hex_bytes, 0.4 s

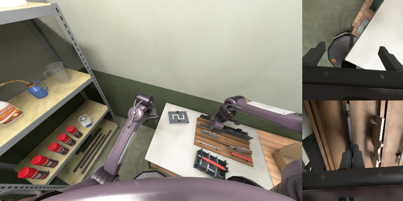R 447 697 339, 0 100 0, -38 0 -92, 3. L -29 567 309, 0 100 0, 100 0 6, 110. Base. Camera 1451, 0 76 65, 100 0 0

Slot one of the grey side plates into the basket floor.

7F2803760800800800FEC800800800800800800000800800800
